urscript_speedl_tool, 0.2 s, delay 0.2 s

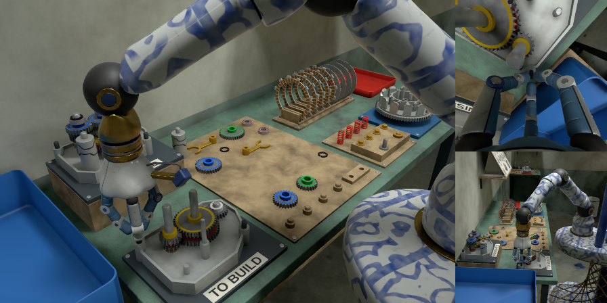R -167 453 514, -1 100 1, -66 0 -75, 9, tips 0 -11 144, 12 6 145, -12 7 146. Base. Camera 528, -1 51 86, 100 3 0

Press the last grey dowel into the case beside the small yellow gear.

speedl(in_tool([0.000, 0.000, 0.000, 0.00, 0.00, 0.00]), a=5)
rq_move(245)
set_thumb([0.000, 0.024, -0.002])
set_index([-0.020, -0.011, -0.001])
set_middle([0.019, -0.014, -0.001])
set_base([0.000, 0.000, 0.00])
